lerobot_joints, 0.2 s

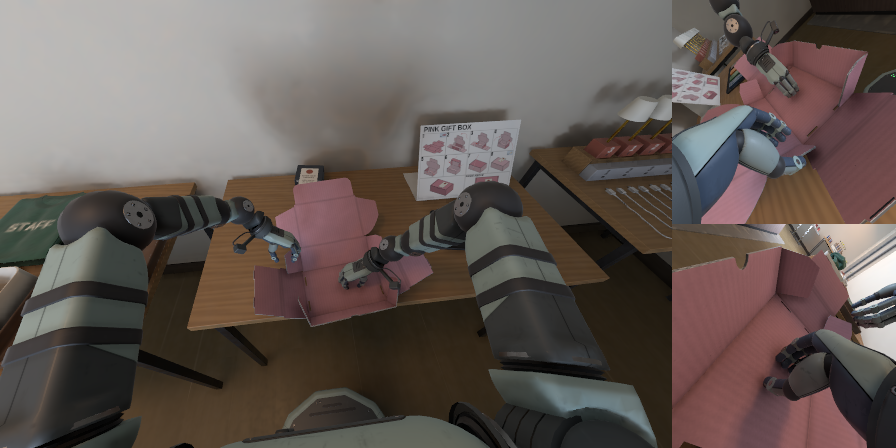R joints 101 13 11 87 -25 -19 -92, 463 -102 815, 0 1 -100, 2 100 1, 25, tips 13 20 104, 17 58 105, 3 58 105, -10 58 102. L joints 108 10 16 71 -20 -45 -75, 526 100 910, -16 7 -98, -2 100 8, 34, tips 12 -16 105, 17 -63 106, 3 -63 106, -10 -64 102. Torso joints 788. Base. Camera 130 -9 1517, 64 -7 -76, -11 -99 0
{"right_j1.pos": 101.2, "right_j2.pos": 13.2, "right_j3.pos": 11.3, "right_j4.pos": 87.2, "right_j5.pos": -24.8, "right_j6.pos": -18.6, "right_j7.pos": -91.7, "right_grip.pos": 31, "right_thumb_x.pos": 13.4, "right_thumb_y.pos": 20.2, "right_thumb_z.pos": 104.2, "right_index_x.pos": 17.2, "right_index_y.pos": 57.7, "right_index_z.pos": 105.0, "right_middle_x.pos": 3.5, "right_middle_y.pos": 57.6, "right_middle_z.pos": 105.3, "right_ring_x.pos": -10.2, "right_ring_y.pos": 58.0, "right_ring_z.pos": 102.3, "left_j1.pos": 108.0, "left_j2.pos": 10.1, "left_j3.pos": 15.7, "left_j4.pos": 71.0, "left_j5.pos": -20.4, "left_j6.pos": -45.2, "left_j7.pos": -74.7, "left_grip.pos": 42, "left_thumb_x.pos": 12.2, "left_thumb_y.pos": -16.3, "left_thumb_z.pos": 104.5, "left_index_x.pos": 17.3, "left_index_y.pos": -63.4, "left_index_z.pos": 105.7, "left_middle_x.pos": 3.4, "left_middle_y.pos": -62.8, "left_middle_z.pos": 105.6, "left_ring_x.pos": -10.4, "left_ring_y.pos": -63.5, "left_ring_z.pos": 102.2, "t1.pos": 787.5, "forward.pos": 0.0, "left.pos": 0.0, "turn_left.pos": 0.0}

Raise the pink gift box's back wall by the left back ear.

{"right_j1.pos": 100.2, "right_j2.pos": 13.3, "right_j3.pos": 11.4, "right_j4.pos": 86.3, "right_j5.pos": -25.0, "right_j6.pos": -18.7, "right_j7.pos": -91.8, "right_grip.pos": 30, "right_thumb_x.pos": 12.2, "right_thumb_y.pos": 21.2, "right_thumb_z.pos": 103.8, "right_index_x.pos": 17.1, "right_index_y.pos": 57.9, "right_index_z.pos": 105.0, "right_middle_x.pos": 3.4, "right_middle_y.pos": 57.6, "right_middle_z.pos": 104.4, "right_ring_x.pos": -10.2, "right_ring_y.pos": 58.6, "right_ring_z.pos": 102.3, "left_j1.pos": 109.3, "left_j2.pos": 10.2, "left_j3.pos": 16.0, "left_j4.pos": 71.2, "left_j5.pos": -20.4, "left_j6.pos": -46.3, "left_j7.pos": -74.0, "left_grip.pos": 45, "left_thumb_x.pos": 12.4, "left_thumb_y.pos": -15.1, "left_thumb_z.pos": 104.4, "left_index_x.pos": 17.2, "left_index_y.pos": -63.3, "left_index_z.pos": 105.6, "left_middle_x.pos": 3.5, "left_middle_y.pos": -63.1, "left_middle_z.pos": 105.5, "left_ring_x.pos": -10.3, "left_ring_y.pos": -63.4, "left_ring_z.pos": 102.1, "t1.pos": 786.9, "forward.pos": 0.1, "left.pos": 0.0, "turn_left.pos": 0.0}
